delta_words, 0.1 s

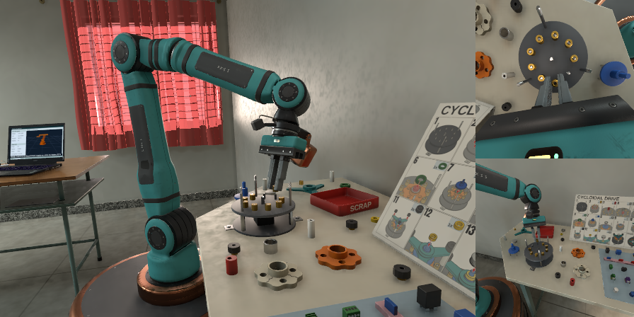R 80 196 725, -25 94 -22, -67 0 75, 13. Camera 282, -1 17 99, 100 6 0

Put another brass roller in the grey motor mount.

R down 2 near 1 tipaway 0 close 13
